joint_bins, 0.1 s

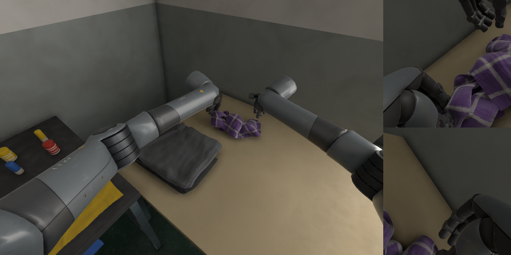R joints 57 43 -57 67 45 -56 46, 763 -245 824, -1 0 -100, 100 -9 0, 16, tips 16 30 123, 25 63 125, 6 62 125, -14 62 121. L joints 67 13 -54 50 50 -53 16, 747 -36 824, 0 1 -100, -86 51 1, 0, tips 16 -44 121, 24 -58 124, 6 -56 124, -13 -52 121. Torso joints 580. Base. Head 5 45. Camera 131 7 1337, 70 6 -71, 9 -100 0

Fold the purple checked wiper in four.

128 128 129 126 137 133 111 61 128 129 128 127 126 128 128 127 128 128 128 128 128 128 128 128 128 128 128 0 128 128 128 128 128 128 128 128 128 128 128 128 128 128 128 128 128 128
